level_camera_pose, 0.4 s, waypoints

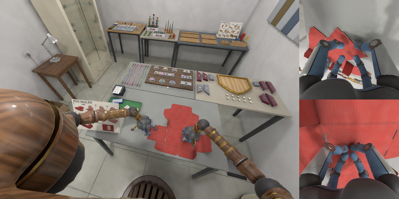R 321 1008 396, -19 98 4, -51 -14 85, 16, tips 0 -16 177, 20 0 179, 0 20 178, -16 1 177. L 9 995 473, 51 85 -13, -83 52 20, 50, tips 0 35 179, 34 0 179, 0 -34 179, -35 0 179. Base. Camera 1030, 0 76 64, 100 0 0
R580752349481598504449486585016t500500500i500500500m500500500r500500500 L502749368551585487417552520050t500500500i500500500m500500500r500500500 B500500500

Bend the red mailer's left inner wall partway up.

R580755349480598505449485585029t500487507r490495504 L505749368550585488417552520050t500501500
